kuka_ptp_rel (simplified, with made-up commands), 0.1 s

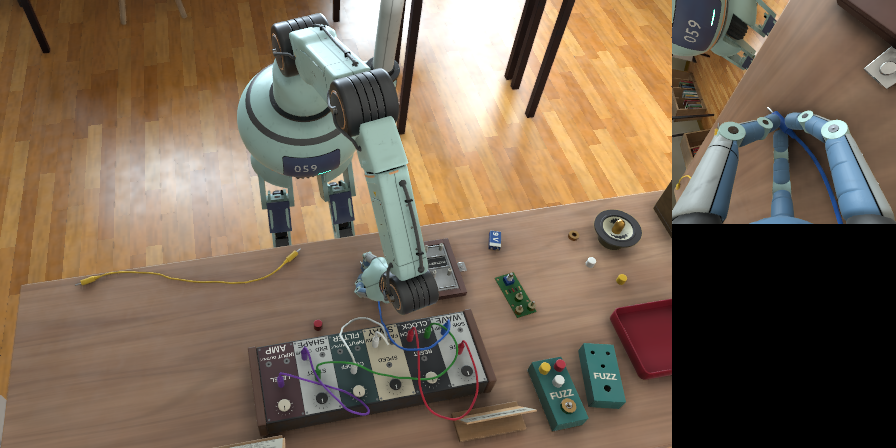R joints -10 55 77 -3 81 -1, 403 65 13, -64 -15 -75, 73 17 -66, 10, tips 0 -14 147, 13 3 145, -12 2 145. Torso joints 263. Base. Camera 1114 -157 1199, -58 12 -80, 19 98 1

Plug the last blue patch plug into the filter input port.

GRIP(0.0)
